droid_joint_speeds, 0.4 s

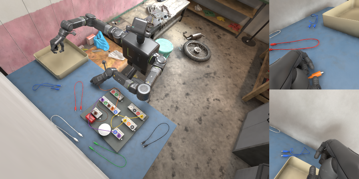R joints 80 87 -50 104 87 -50 20, 535 -433 188, 37 21 -90, 92 0 38, 11, tips 18 29 106, 17 65 108, 6 43 74, -10 40 66, -22 39 60. L joints 102 15 -98 110 53 -55 95, 443 -132 11, -14 -37 -92, -94 35 0, 10, tips 17 -29 107, 18 -65 108, 6 -43 75, -10 -40 66, -21 -39 60. Torso joints 185. Base. Camera 897 472 1103, -48 -23 -85, -62 78 13

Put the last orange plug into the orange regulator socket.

[0.00, 0.00, 0.00, 0.00, 0.00, 0.00, 0.00, 0.89, 0.000, 0.000, 0.000, 0.000, 0.000, 0.000, 0.000, 0.000, 0.000, 0.000, 0.000, 0.000, 0.000, 0.000, 0.000, -0.08, -0.01, -0.03, -0.02, -0.09, 0.02, 0.02, 0.89, 0.000, 0.000, 0.000, 0.000, 0.000, 0.000, 0.000, 0.000, 0.000, 0.000, 0.000, 0.000, 0.000, 0.000, 0.000, 0.001, 0.000, 0.000, 0.000]
